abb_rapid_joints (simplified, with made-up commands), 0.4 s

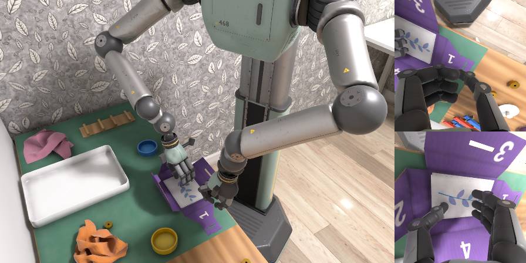R joints 50 40 -100 105 -41 -30 58, 360 -86 800, 6 30 -95, 19 93 30, 46, tips 0 -33 145, 23 31 146, 0 31 146, -23 30 146. L joints 77 34 -119 104 -46 -16 59, 422 112 857, 2 -19 -98, 11 98 -19, 0, tips 0 0 145, 23 -11 108, 0 -11 108, -23 -11 108. Torso joints 884. Base. Camera 982 449 1705, -62 -45 -64, -58 82 -2
T_ROB_R: MoveAbsJ [50.3,40.2,-100.0,104.7,-41.0,-29.5,57.9], v10, fine, tool0;
T_ROB_R: g_MoveTo 46.0;
T_ROB_R: Set_thumb [0.0,-32.9,144.7];
T_ROB_R: Set_index [23.0,30.7,146.3];
T_ROB_R: Set_middle [0.0,30.7,146.5];
T_ROB_R: Set_ring [-23.0,30.5,146.2];
T_ROB_L: MoveAbsJ [76.7,33.5,-118.9,104.2,-46.0,-15.8,58.5], v10, fine, tool0;
T_ROB_L: g_MoveTo 0.0;
T_ROB_L: Set_thumb [0.0,0.3,145.3];
T_ROB_L: Set_index [23.0,-10.8,108.2];
T_ROB_L: Set_middle [0.0,-11.4,108.5];
T_ROB_L: Set_ring [-23.0,-10.9,108.1];
Set_torso [884.4];
Set_base [0.0,0.0,0.0];

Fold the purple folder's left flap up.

T_ROB_R: MoveAbsJ [45.9,41.1,-98.2,105.3,-36.7,-35.5,65.9], v50, fine, tool0;
T_ROB_R: g_MoveTo 46.2;
T_ROB_R: Set_thumb [0.0,-32.5,144.5];
T_ROB_R: Set_index [23.0,31.1,146.3];
T_ROB_R: Set_middle [0.0,31.2,146.4];
T_ROB_R: Set_ring [-23.0,30.3,145.8];
T_ROB_L: MoveAbsJ [77.6,30.0,-122.4,92.0,-45.9,-6.1,37.9], v150, fine, tool0;
T_ROB_L: Set_thumb [0.0,0.5,144.7];
T_ROB_L: Set_index [23.0,-10.3,109.0];
T_ROB_L: Set_middle [0.0,-12.1,108.3];
T_ROB_L: Set_ring [-23.0,-10.5,108.5];
